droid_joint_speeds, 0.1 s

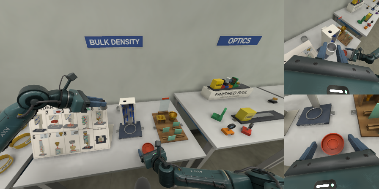R joints 35 33 -89 109 -20 -60 -99, 423 -35 22, 78 28 -56, 35 -94 1, 102. L joints 29 54 -11 126 -102 68 -4, 470 192 336, 57 -62 -53, -73 -68 0, 31. Torso joints 378. Base. Camera 119 0 607, 84 0 -54, 0 -100 0

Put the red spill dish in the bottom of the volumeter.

[0.00, 0.00, 0.00, 0.00, 0.00, 0.00, 0.00, 0.07, 0.00, 0.00, 0.00, 0.00, 0.00, 0.00, 0.00, 0.77, 0.000, 0.000, 0.000, 0.00]
